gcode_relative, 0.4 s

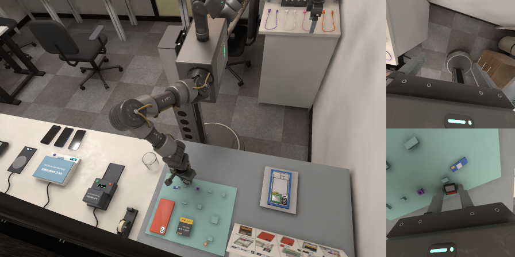R 60 -575 24, 0 0 -100, -97 24 0, 36. L 560 303 302, 0 0 -100, 0 -100 0, 110. Base. Camera 364 -984 1128, -26 52 -81, 96 25 -14

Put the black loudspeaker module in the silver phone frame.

T1 G91 G1 X0.2 Y-0.1 Z-2.3 A-0.1 B-0.2 C0.0 S36.2
